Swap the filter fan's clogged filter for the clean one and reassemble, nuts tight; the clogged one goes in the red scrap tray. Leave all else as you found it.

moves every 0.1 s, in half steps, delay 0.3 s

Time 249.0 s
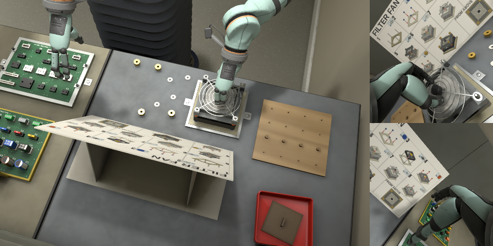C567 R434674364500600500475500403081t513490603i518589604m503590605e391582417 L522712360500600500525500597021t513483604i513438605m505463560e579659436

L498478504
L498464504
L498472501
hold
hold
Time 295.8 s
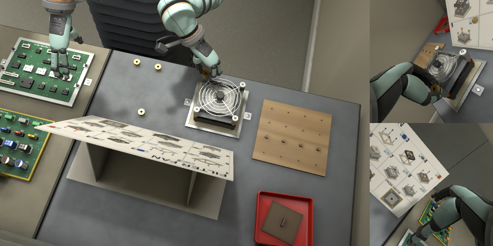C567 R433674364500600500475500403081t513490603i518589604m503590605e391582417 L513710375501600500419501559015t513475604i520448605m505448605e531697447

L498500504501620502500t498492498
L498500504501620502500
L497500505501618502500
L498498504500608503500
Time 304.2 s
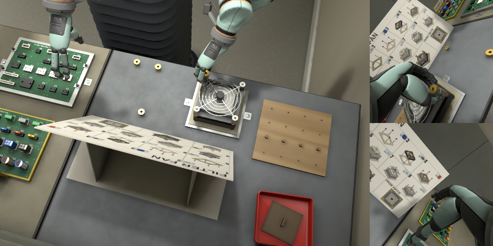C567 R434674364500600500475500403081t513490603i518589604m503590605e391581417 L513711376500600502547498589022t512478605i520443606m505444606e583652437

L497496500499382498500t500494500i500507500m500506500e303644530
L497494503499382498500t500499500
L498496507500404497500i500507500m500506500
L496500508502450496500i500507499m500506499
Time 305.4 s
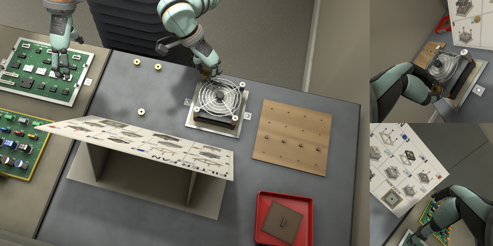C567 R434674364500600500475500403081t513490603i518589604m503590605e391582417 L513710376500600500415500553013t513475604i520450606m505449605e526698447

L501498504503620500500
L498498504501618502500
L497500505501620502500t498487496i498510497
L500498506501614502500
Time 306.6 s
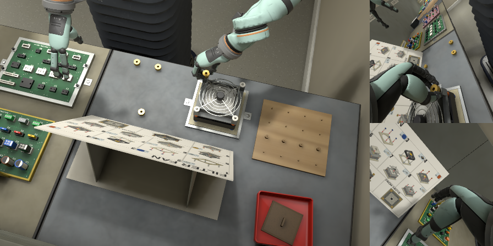C567 R433674364500600500475500403081t513490603i518589604m503590605e391582417 L513710376501600500599499515012t512474604i520450606m504448605e583637424

L496498501500618500500
L497498503500618500500
L497498503499620498500t500493498i500504499m500504499
L496498501500620497500t500499500i500499500m500499500
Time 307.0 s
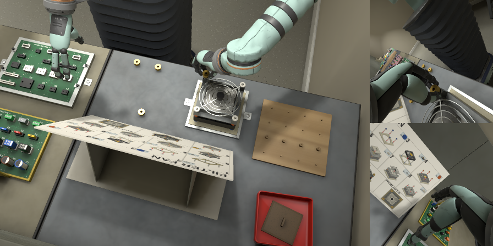C567 R434674364500600500475500403081t513490603i518589604m503590605e391582417 L514710376500600500575500434012t512474604i520450606m504448605e573645412

L496498501502566499500t500500499i500498500m500498500
L497498503500470500500t500501500i499498500m500497500
L498498504499406498500t499501500i499498500m500497500
L500496503500386500500t499502500i500497500m500497500
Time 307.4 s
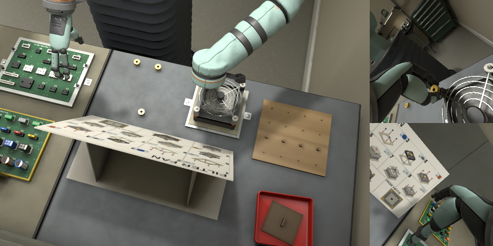C567 R434674364500600500475500403081t513490603i518589604m503590605e391582417 L514710376500600500495500400014t512476605i520451606m504449605e561647399

L498496501498382501500t500503500i500496500m500497500
L498496501498382501500t500502500i500497500
L497496503498382501500t501500500i500497500
L496496501498382501500m501499500
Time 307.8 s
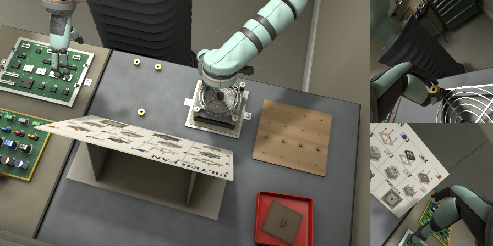C567 R434674364500600500475500403081t513490603i518589604m503590605e391581417 L513711376501600500544500410019t512478605i520447606m504446605e567646405

L497496500498386501500
L500496500498392501500
L500496503498398501500
L494496505500406503500e515506540
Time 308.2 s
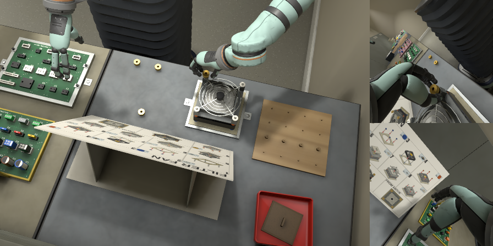C567 R434674364500600500475500403081t513490603i518589604m503590605e390582417 L513711376501600500598499478023t512479605i520444606m505443605e579642420

L491496505498414504500e509570563
L495496504497408500500e494608573
L500496500499392498500
L502494499497382500500
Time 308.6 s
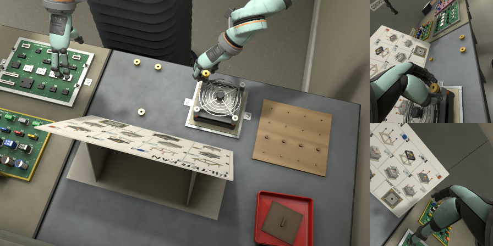C567 R434674364500600500475500403081t513490603i518589604m503590605e391582417 L513711376501600502585498553023t512478605i520443606m505443605e585636429

L500496500496380498500
L499496498497380497500
L497496500499382498500e339648520
L497494500500382497500t500494500i500507499m500505500
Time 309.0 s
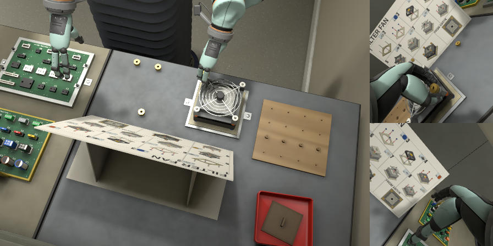C567 R434674364500600500475500403081t513490603i518589604m503590605e391581417 L513711376499600502523499597023t512478605i520443606m505443605e579661442

L497494503500382497500
L495496507502410496500t501499500i500507500m500505500
L495500507502458496500i500505500m500506500
Li500500499m500505500
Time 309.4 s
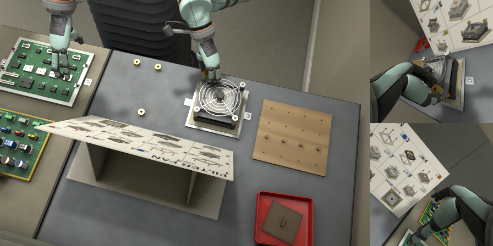C567 R434674364500600500475500403081t513490603i518589604m503590605e391582417 L514711375498600500438499578022t512479605i520444606m505444605e546692447

Lt501494499i499504499m500502499
L498498504t501488497i499505498m500503497
L497496503502528499500t501485496i499507498m500504497
L497496500500574497500t501488497i499506498m500503498e653466486
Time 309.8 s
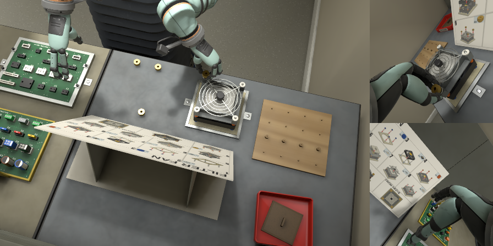C567 R433674364500600500475500403081t513490603i518589604m503590605e391582417 L513710376499600499411500546016t512477605i521449606m506449606e522698448

L497496500499608498500
L498498504503618500500t501488497i498507498m499505498
L500498506504620502500t502486496
L498498504503620500500i498508497
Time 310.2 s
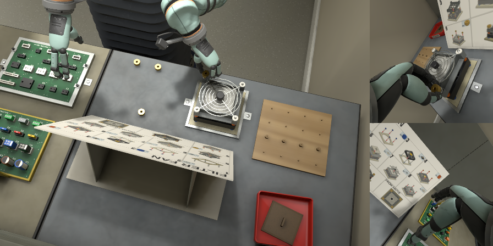C567 R433674364500600500475500403081t513490603i518589604m503590605e391582417 L513710376501600499426501567013t512475604i521449605m506450605e537696447

L497496505501620502500t500487496i498509497
L495498507501620502500
L495498507501614502500
L498496504501600502500
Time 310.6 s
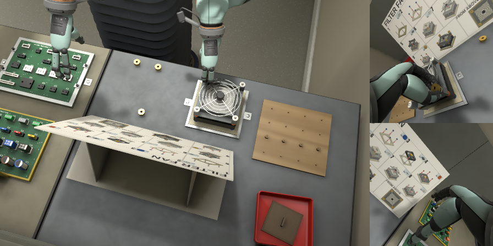C567 R434674364500600500475500403081t513490603i518589604m503590605e391582417 L513711376501600500506500600013t514474604i520448606m505450605e576667441

L501496502501590502500
L503496500500590500500
L501496502498594501500
L500496503501602502500
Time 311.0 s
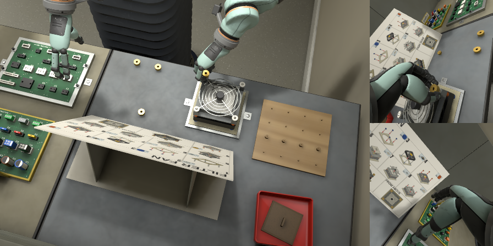C567 R434674364500600500475500403081t513490603i518589604m503590605e391582417 L513711376501600500578499562013t511474604i519449605m504448605e585639431

L500498503501610502500
L498498504501616502500
L498496504500618500500
L498496504502618499500
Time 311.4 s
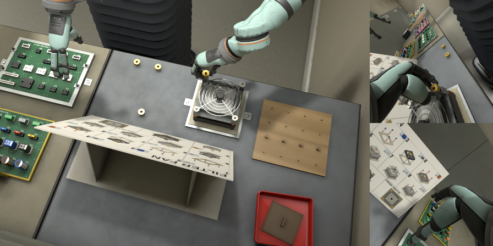C567 R433674364500600500475500403081t513490603i518589604m503590605e391582417 L513711376501600499600499495013t512474604i520448606m505449605e581639422

L498496504500616497500
L498496504499616498500t501493498i500505498m500503499
L500496503499618498500t500499500i500501500m500499500
L500496503499572498500t499500500i500499500
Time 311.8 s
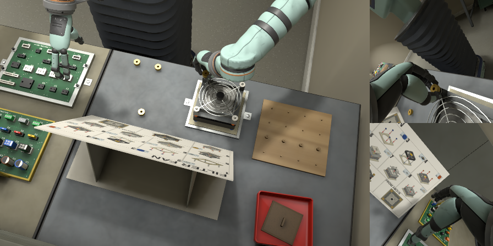C567 R434674364500600500475500403081t513490603i518589604m503590605e391581417 L513711376499600500559501419013t512474604i520449606m505449605e570646408

L500498503499478498500t500501500i499498500m500498500
L501498504499410498500t500502500i499498500m500497500
L501498504500386497500t500502500i500497500m500497500
L500496503500380500500t500502499i500497500m500497500
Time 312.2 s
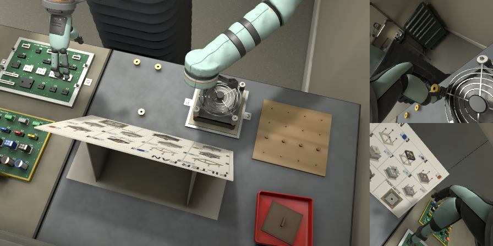C567 R433674364500600500475500403081t513490603i518589604m503590605e391581417 L513711376499600501488500401015t512476605i520448606m504448605e560647398

L500496503500380500500
L498496501500382500500t501500500i500498500
L498498501498382501500m501499500
L498496501497384500500
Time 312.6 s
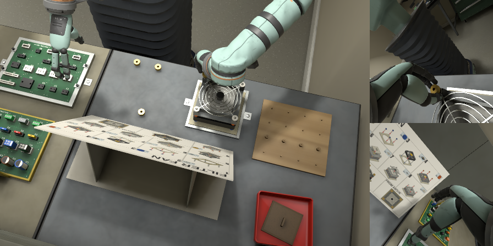C567 R434674364500600500475500403081t513490603i518589604m503590605e391581417 L513711376500600500561500420020t512478605i520445606m504445605e570646408

L500496503497392500500
L500496503498400501500
L495496504500408503500e517490533
L492496506498414504500e511552556
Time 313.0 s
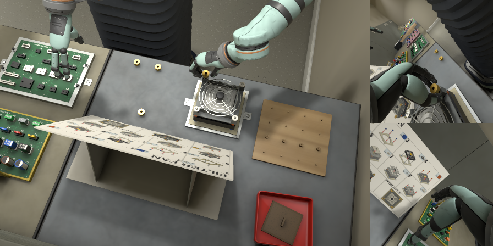C567 R434674364500600500475500403081t513490603i518589604m503590605e390582417 L513711376501600500600499497022t512478604i520443606m505444605e581639422

L494496505498408501500e501596570
L500496503497394500500e482618565
L502496499496384498500
L500494497496382498500
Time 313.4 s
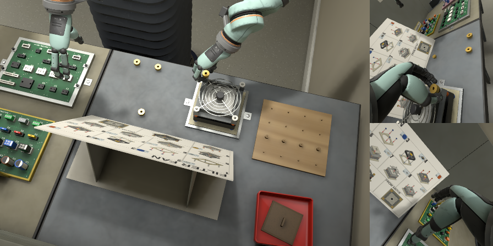C567 R434674364500600500475500403081t513490603i518589604m503590605e391582417 L513711376500600501578499562022t512478604i520443606m505444605e585639431

L499494498499380498500
L498494501499380498500e352650523
L498494501497382497500t500495500i500506499m500504500
L497494503497382497500t500499500i500507499
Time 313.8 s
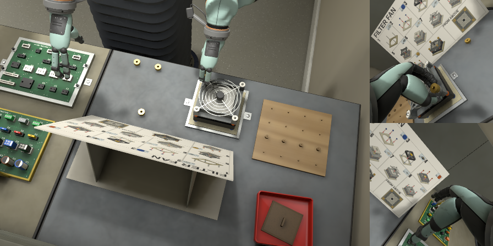C567 R434674364500600500475500403081t513490603i518589604m503590605e391582417 L513711376500600501506499600022t512478604i520443606m505444605e576666441

L497496505500400497500m500505500
L495498507502446496500i500505500m500505500
Li500499500m500505500
Lt501495499i500502499m500502499
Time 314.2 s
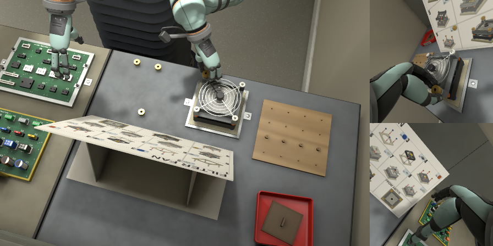C567 R434674364500600500475500403081t513490603i518589604m503590605e391582417 L514711375499600499425499566019t511478605i520447605m505446605e538695447

Lt501490498i499504499m500504498
L498498504500520500500t502486496i499506498m499505497
L498496501500564500500t501488497e639470488
L500496503500602500500i499506498
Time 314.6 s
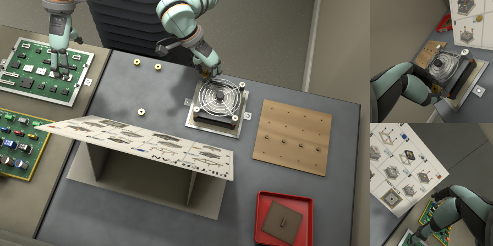C567 R434674364500600500475500403081t513490603i518589604m503590605e391582417 L513711376500600500412500547016t512477604i520448605m506449606e523698448

L501498504501616502500t501489497
L501498504503618500500i499507498
L498498504503620500500
L497498505501620502500
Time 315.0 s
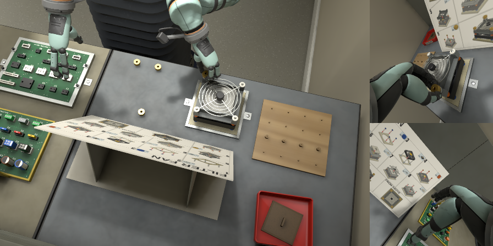C567 R433674364500600500475500403081t513490603i518589604m503590605e391582417 L513711376501600499439501579013t513474604i520448605m505449605e549691445

L497498505501620502500
L497498505501616502500
L498496504501600504500
L500496503500586503500
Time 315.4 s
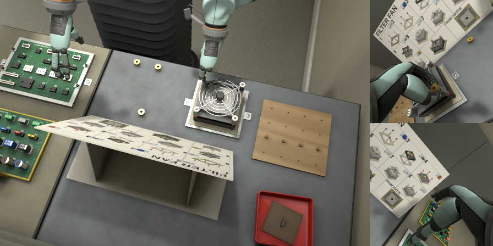C567 R434674364500600500475500403081t513490603i518589604m503590605e391582417 L513711376501600500524499597013t513474604i520448605m505449605e580659439

L501496502500584500500
L501496502500590500500
L500496503500596503500
L498496504501604502500
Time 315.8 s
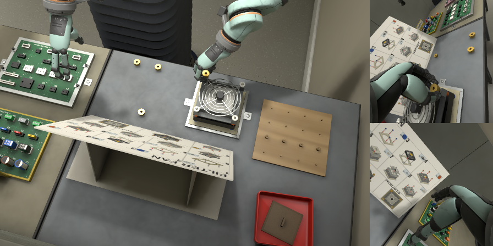C567 R434674364500600500475500403081t513490603i518589604m503590605e391582417 L513711376501600500589499546013t512473604i520448605m504448605e584633425

L498498504501614502500t500490497i498508497m501506498
L498498504500618500500
L498496504499618498500
L498496504500616497500
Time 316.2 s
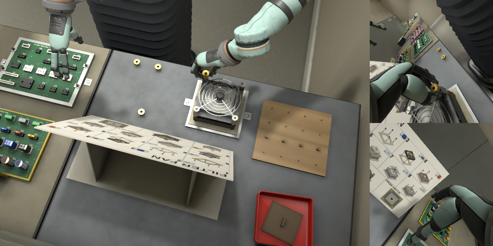C567 R434674364500600500475500403081t513490603i518589604m503590605e391582417 L513711376500600500596500472013t512473604i520448605m504448605e577642416

L501498504500616497500t501492497i499505498m500504498
L501496504499616498500t500497499i500501499m500501499
L500496503499602498500t500499500i500499500m500499500
L500496503500518497500t500501500i500498500m500498500
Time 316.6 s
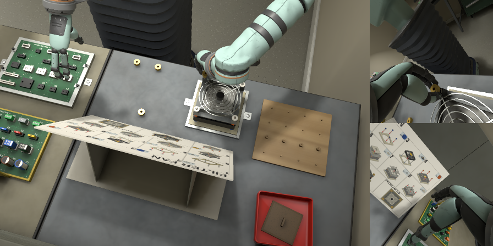C567 R434674364500600500475500403081t513490603i518589604m503590605e391581417 L513711376499600500548500412013t511475604i520449605m505449605e568645405

L501496504500428497500t500501500i500498500m500497500
L501498504500390500500t500502500i500497500m500497500
L500498503500382500500
L500498503500380500500
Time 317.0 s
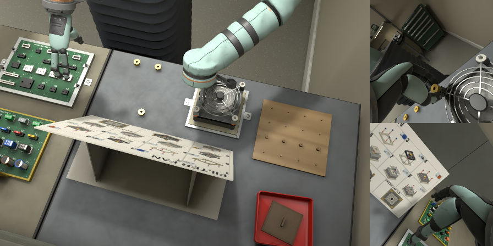C567 R433674364500600500475500403081t513490603i518589604m503590605e391581417 L513711376500600500493500400016t512476604i520448605m505448605e560646398

L500496503500380500500m500499500
L498496501498380501500i500499500m500499500
L498496501497382500500t501500500
L500496500498390501500
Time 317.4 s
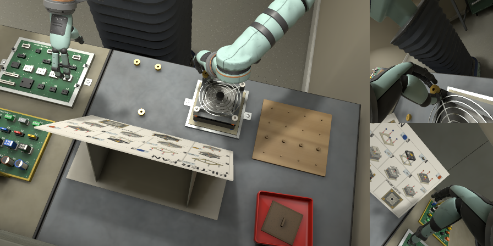C567 R434674364500600500475500403081t513490603i518589604m503590605e391581417 L513711376500600500571500429021t511478604i520445605m505445605e572644410

L501498502498400501500
L500496503498406501500e517476530
L494494505500412503500e515524545
L493496504500412503500e507576562
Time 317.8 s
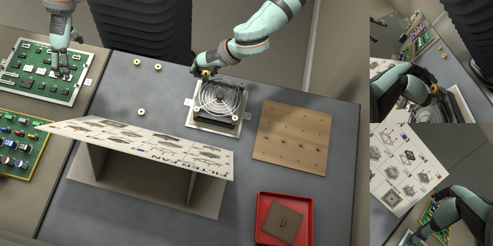C567 R434674364500600500475500403081t513490603i518589604m503590605e391582417 L513711376501600500600499508022t512478604i520444605m505444605e582637423

L497496503497402500500e493610569
L500494500496388498500
L502494499496380498500
L500494500497380500500
